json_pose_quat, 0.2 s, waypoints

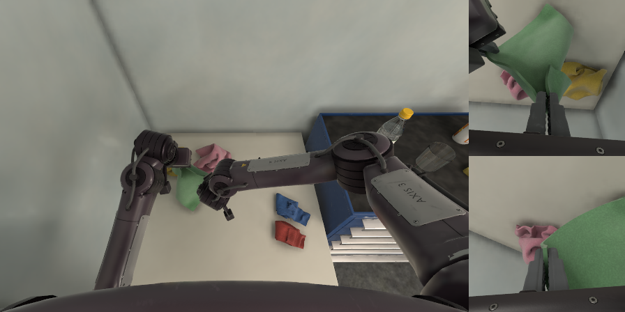R 507 66 952, 61 7 -79, -47 83 -29, 4. L 506 176 1066, 38 0 -93, 1 100 0, 3. Base. Head 0 54. Camera 129 1 1643, 58 0 -82, 0 -100 0
{"right": {"position": [0.507, 0.066, 0.952], "rotation": [0.320, -0.281, 0.902, -0.063], "gripper": 0.004}, "left": {"position": [0.506, 0.176, 1.066], "rotation": [0.193, 0.003, 0.981, -0.001], "gripper": 0.003}, "base": [0.000, 0.000, 0.000], "head": [0.000, 0.949]}

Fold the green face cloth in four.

{"right": {"position": [0.511, 0.053, 0.973], "rotation": [0.274, -0.377, 0.881, -0.086], "gripper": 0.006}, "left": {"position": [0.508, 0.175, 1.072], "rotation": [0.194, 0.002, 0.981, -0.001], "gripper": 0.000}, "base": [0.000, 0.001, 0.000], "head": [0.007, 0.948]}
